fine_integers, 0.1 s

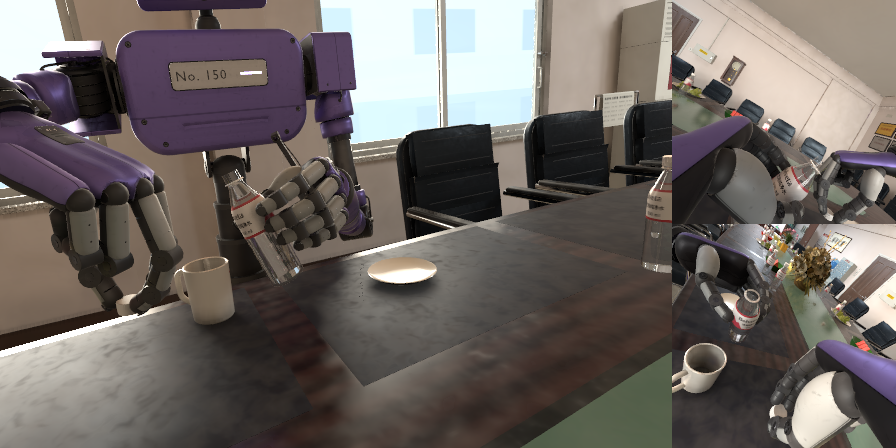R 811 -265 135, 0 0 -100, 50 87 0, 20, tips 26 56 217, 41 101 219, 11 105 219, -18 75 99, -39 73 89. L 706 -62 180, 45 -86 -24, -88 -38 -28, 53, tips 27 -42 217, 36 -121 219, 6 -121 219, -22 -121 213, -48 -120 191. Camera 1380 -196 334, -89 36 -26, 40 91 -9
81121,-26523,13487,-8144,-30336,36,2039,2619,5631,21739,4143,10093,21905,1064,10486,21909,-1776,7453,9861,-3861,7294,8947,70644,-6184,18041,16598,-13837,15513,5271,2663,-4187,21721,3610,-12058,21936,645,-12097,21886,-2216,-12083,21307,-4781,-11957,19122

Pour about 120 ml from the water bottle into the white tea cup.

81146,-26505,13546,-8155,-30344,19,545,2851,8534,20829,3841,8774,21406,965,9082,21312,-1813,7508,9831,-3751,7214,9007,69731,-6723,15711,16966,-14737,15526,3818,2863,-7087,21021,3583,-10517,21602,687,-11367,21674,-2161,-11779,21279,-4781,-11857,19122
